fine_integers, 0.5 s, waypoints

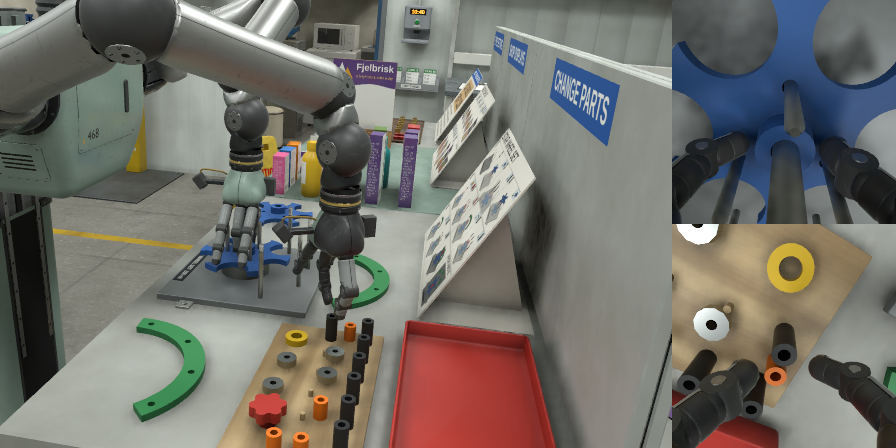R 589 -193 74, 0 0 -100, -53 85 0, 30, tips 0 -25 145, 23 102 129, 0 23 147, -23 102 129. L 389 6 65, 0 0 -100, 0 100 0, 42, tips 0 31 144, 23 -94 136, 0 -29 146, -23 -94 136. Base. Camera 704 -1021 495, -13 93 -34, 98 16 6
58863,-19321,7355,8676,-30188,4,3004,0,-2479,14483,2303,10217,12944,0,2295,14685,-2303,10218,12943,38900,623,6505,19,31402,-22,4208,0,3090,14448,2303,-9398,13587,0,-2888,14600,-2303,-9399,13587,0,0,0

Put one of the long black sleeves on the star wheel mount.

58847,-19480,6381,8675,-30187,16,3023,0,-2520,14548,2303,10254,12992,0,2286,14731,-2303,10257,12990,38880,616,8698,20,31402,-21,4296,0,3080,14446,2303,-10200,12912,0,-2996,14700,-2303,-10189,12990,-3,0,-3
